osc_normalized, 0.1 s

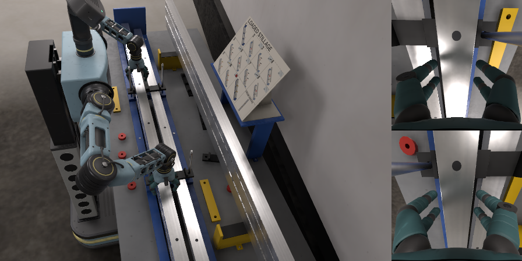R 278 -365 126, 0 0 -100, 100 1 0, 68, tips 19 -42 131, 19 43 131, -19 42 131, -19 -42 131. L 268 365 126, 0 0 -100, -100 -1 0, 68, tips 19 42 131, 19 -42 131, -19 -42 131, -19 42 131. Base. Camera 136 -1065 1265, 23 64 -74, 96 -25 8

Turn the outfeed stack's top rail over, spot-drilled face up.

[0.001, 0.002, 0.063, 0.000, 0.000, 0.000, -0.23, 0.000, 0.000, 0.000, 0.000, 0.000, 0.000, 0.000, 0.000, 0.000, 0.000, 0.000, 0.000, 0.003, 0.000, 0.064, 0.000, 0.000, 0.000, -0.22, 0.000, 0.000, 0.000, 0.000, 0.000, 0.000, 0.000, 0.000, 0.000, 0.000, 0.000, 0.000, 0.000, 0.000, 0.000]
